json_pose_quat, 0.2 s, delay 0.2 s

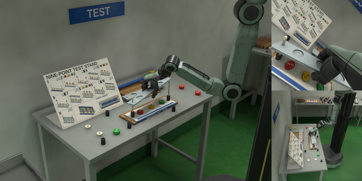R 533 52 105, 4 -7 -100, 91 -40 7, 26, tips 19 34 148, 31 82 150, 8 78 149, -13 52 67. Base. Camera 25 1521 863, 34 -84 -43, -93 -38 0
{"arm": {"position": [0.533, 0.052, 0.105], "rotation": [0.040, 0.838, 0.544, -0.001], "gripper": 0.026, "thumb": [0.019, 0.034, 0.148], "index": [0.031, 0.082, 0.150], "middle": [0.008, 0.078, 0.149], "ring": [-0.013, 0.052, 0.067]}, "base": [0.000, 0.000, 0.000]}

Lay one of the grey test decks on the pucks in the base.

{"arm": {"position": [0.533, 0.052, 0.103], "rotation": [0.033, 0.839, 0.544, 0.002], "gripper": 0.002, "thumb": [0.022, 0.053, 0.143], "index": [0.030, 0.071, 0.148], "middle": [0.008, 0.072, 0.147], "ring": [-0.013, 0.050, 0.071]}}
